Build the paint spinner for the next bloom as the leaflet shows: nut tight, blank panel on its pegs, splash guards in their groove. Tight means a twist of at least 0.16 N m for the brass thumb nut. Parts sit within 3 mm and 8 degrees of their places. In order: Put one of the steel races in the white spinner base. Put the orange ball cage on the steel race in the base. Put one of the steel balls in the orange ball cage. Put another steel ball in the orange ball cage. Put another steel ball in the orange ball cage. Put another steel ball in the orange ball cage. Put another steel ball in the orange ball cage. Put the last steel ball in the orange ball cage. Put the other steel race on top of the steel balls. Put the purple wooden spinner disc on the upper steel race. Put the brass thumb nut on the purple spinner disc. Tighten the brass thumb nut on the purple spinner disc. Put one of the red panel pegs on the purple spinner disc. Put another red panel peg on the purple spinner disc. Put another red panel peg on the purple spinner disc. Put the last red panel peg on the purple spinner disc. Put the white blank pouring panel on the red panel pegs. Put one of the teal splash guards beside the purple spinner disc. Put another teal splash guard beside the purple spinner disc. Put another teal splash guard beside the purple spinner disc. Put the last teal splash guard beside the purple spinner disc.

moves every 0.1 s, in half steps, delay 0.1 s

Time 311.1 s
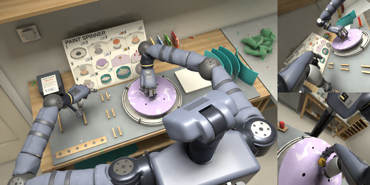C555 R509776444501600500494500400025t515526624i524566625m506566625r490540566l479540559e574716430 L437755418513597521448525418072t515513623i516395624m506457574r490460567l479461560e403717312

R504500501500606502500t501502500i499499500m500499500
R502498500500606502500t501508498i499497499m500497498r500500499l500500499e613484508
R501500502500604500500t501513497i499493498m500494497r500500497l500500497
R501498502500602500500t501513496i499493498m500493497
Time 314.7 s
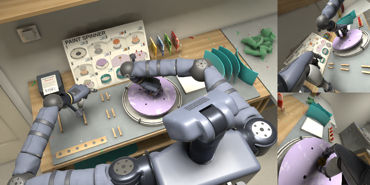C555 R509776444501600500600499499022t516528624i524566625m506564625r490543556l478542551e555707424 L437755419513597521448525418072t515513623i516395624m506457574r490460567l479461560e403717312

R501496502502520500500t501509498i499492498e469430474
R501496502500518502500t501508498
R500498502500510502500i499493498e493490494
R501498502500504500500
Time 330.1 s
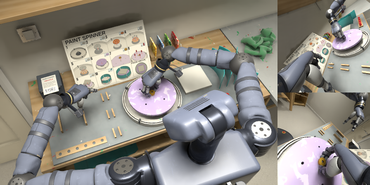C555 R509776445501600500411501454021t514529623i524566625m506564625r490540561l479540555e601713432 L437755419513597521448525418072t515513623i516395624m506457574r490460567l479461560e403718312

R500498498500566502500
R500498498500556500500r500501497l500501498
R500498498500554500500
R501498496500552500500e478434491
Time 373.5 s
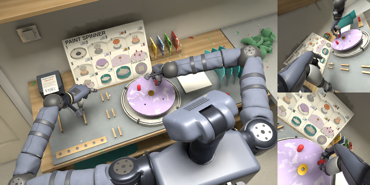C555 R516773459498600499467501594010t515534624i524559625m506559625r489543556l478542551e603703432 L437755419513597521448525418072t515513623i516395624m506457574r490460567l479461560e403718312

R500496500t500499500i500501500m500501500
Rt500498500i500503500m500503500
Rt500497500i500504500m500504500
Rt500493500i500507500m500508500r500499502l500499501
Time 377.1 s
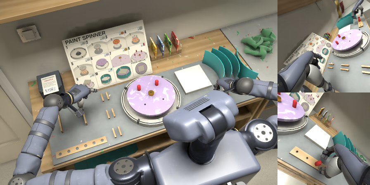C555 R592780441500600500467500594030t514524624i524569625m506569625r490540566l479539559e670712380 L437755419513597521448525418072t515513623i516395624m506457574r490460567l479461560e403718312

R500510500t501505500i500495500m500496500
R500520502
R500526502t500505500i500495500m500496500
R500526502t500505500i500494500m500496500
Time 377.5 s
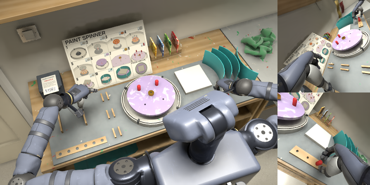C555 R592783442500600500467500594022t515529624i524565626m506566625r490540566l479539559e669712381 L437755419513597521448525418072t515513623i516395624m506457574r490460567l479461560e403718312

R500520500t500504500i500495500m500496500
R500514500t500504500i500494500m500496500
Rt500505500i500494500m500495500
Rt500499500i500499500
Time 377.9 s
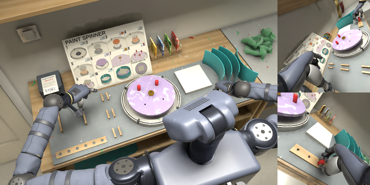C555 R592787442500600500467500594013t515532625i524559626m506561625r490540566l479539559e669713383 L437755419513597521448525418072t515513623i516395624m506457574r490460567l479461560e403718312

Rt500502499i500497499m499500500
Rt501508497i499496498m500498498r500501499l500500499
Rt501514496i499493498m500497498r500500497l501500497
Rt501514496m500495498
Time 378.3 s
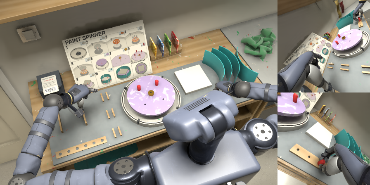C555 R592787442500600500467500594011t515533624i524558626m506560625r490540566l479539559e669713383 L437755419513597521448525418072t515513623i516395624m506457574r490460567l479461560e403718312

Rr500500497
Ri498492497r500500497l501501497
Rr500500497
Rt502512496r500500497
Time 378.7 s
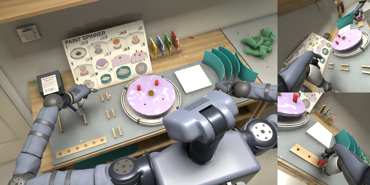C555 R592787442500600500467500594010t515534624i524558626m506560625r490540562l479539555e669713383 L437755419513597521448525418072t515513623i516395624m506457574r490460567l479461560e403718312

Rr500500497l500500498
R500492500t502513496m500494497l500500498
R500480500r500501497l500500498
R500462500l500501498
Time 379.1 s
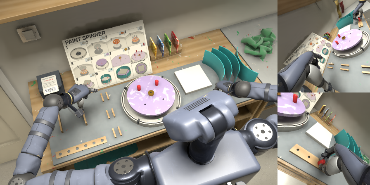C555 R592786442500600500467500594010t515534624i524558626m506560625r490540559l479540553e669713382 L437755419513597521448525418072t515513623i516395624m506457574r490460567l479461560e403718312

R500444500t502514496
R494428499
R482422498r499501499l500501499
R456432494
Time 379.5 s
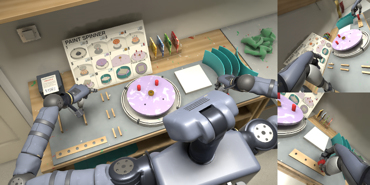C555 R591773442500600500467500594010t515534624i524558626m506560625r490541557l479541551e670712379 L437755419513597521448525418072t515513623i516395624m506457574r490460567l479461560e403718312

R429452490
R406474488r500502499
R396488488e432462607
R394496486
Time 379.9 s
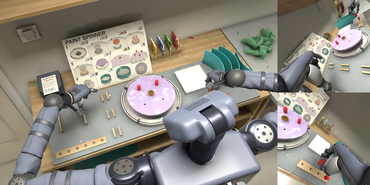C555 R575764439500600500467500594010t515534624i524558626m506560625r490542556l478542551e664708392 L437755419513597521448525418072t515513623i516395624m506457574r490460567l479461560e403718312

R395496484
R395498484
R394496486e390476583
R394496486e385478572
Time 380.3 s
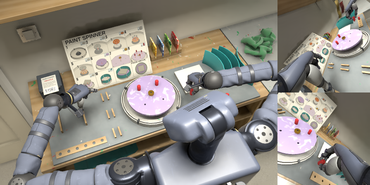C555 R550763436500600500467500594010t515534624i524558626m506560625r490543556l478542550e638700418 L437755419513597521448525418072t515513623i516395624m506457574r490460567l479461560e403718312

R394496486e379484560
R395498484e384488549
R395498484e382492538
R395498484e385496529
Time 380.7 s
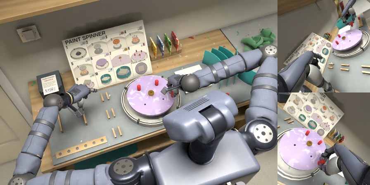C555 R530763433500600500467500594010t515534624i524558626m506560625r490543556l478542550e619697427 L437755419513597521448525418072t515513623i516395624m506457574r490460567l479461560e403718312

R397496484e387496517
R403496486
R412498488
R434512491
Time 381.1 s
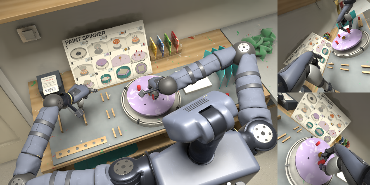C555 R506762429501600500467500594010t515534624i524558626m506560625r490543556l478542550e590697431 L437755419513597521448525418072t515513623i516395624m506457574r490460567l479461560e403719312

R456524494
R480524497
R494518499t503514495i498492497
R500512498
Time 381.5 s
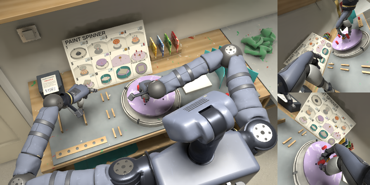C555 R500767428500600500467500594010t515534624i524558626m506560625r490543556l478542550e583701431 L437755419513597521448525418072t515513623i516395624m506457574r490460567l479461560e403719312

R502508500
hold
R502502500
hold
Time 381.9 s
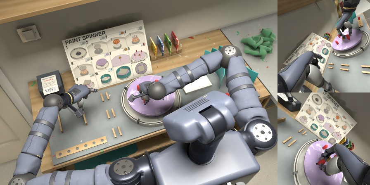C555 R500768428500600500467500594010t515534624i524558626m506560624r490543556l478542550e583701432 L437755419513597521448525418072t515513623i516395624m506457574r490460567l479461560e403719312

hold
R500500500
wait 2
R500504500
R498508501500500502500
R498510501
R500510502e496498499
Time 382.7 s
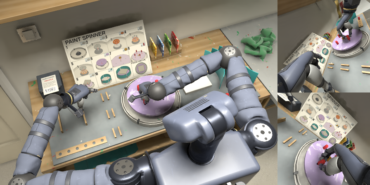C555 R500769429499600500467500594010t515534624i524558626m506560624r490543556l478542550e583703432 L437755419513597521448525418072t515513623i516395624m506457574r490460567l479461560e403719312

R500510500e496496499
R500508498e496502499
R502510499
R502510500
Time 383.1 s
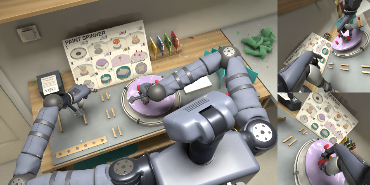C555 R500771429499600500467500594010t515534624i524558626m506560624r490543556l478542550e583702432 L437755419513597521448525418072t515513623i516395624m506457574r490460567l479461560e403719312

R500510500
R500508500
R500504500
hold
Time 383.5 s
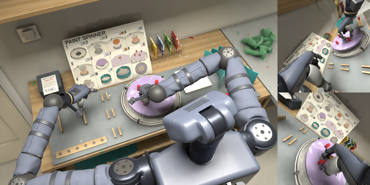C555 R500773429499600500467500594010t515534624i524558626m506560624r490543556l478542550e583704432 L437755419513597521448525418072t515513623i516395624m506457574r490460567l479461560e403719312

R500500500
hold
Rt502511496i498493497m500495498
Rt501505499i499497499m500498499
R500498500t500499500i500501500m500501500
R500496500t500498500i500502500m500502500
